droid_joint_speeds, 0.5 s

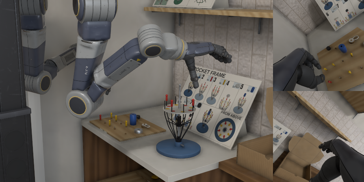R joints -74 14 135 137 45 -78 -46, 380 -359 377, 57 -9 -82, 81 -13 58, 96, tips 15 -12 123, 21 106 124, 4 106 125, -13 107 122, -28 104 102. L joints 55 13 -28 91 25 -70 -30, 478 359 156, 0 -1 -100, -100 6 0, 7, tips 15 -31 124, 15 -62 126, 6 -44 74, -10 -40 66, -21 -39 60. Torso joints 715. Base. Camera -487 -1110 597, 60 76 -24, 78 -62 0

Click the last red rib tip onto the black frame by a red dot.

[0.00, 0.01, 0.01, 0.00, 0.00, 0.00, -0.01, 0.00, 0.000, 0.000, 0.000, 0.000, 0.000, 0.000, 0.000, 0.000, 0.000, 0.000, 0.000, 0.000, 0.000, 0.000, 0.000, 0.04, 0.00, 0.04, -0.54, 0.16, 0.45, -0.36, 0.92, 0.000, 0.000, 0.000, 0.000, 0.000, 0.000, 0.000, 0.000, 0.000, 0.000, 0.000, 0.000, 0.000, 0.000, 0.000, 0.002, 0.000, 0.000, 0.000]
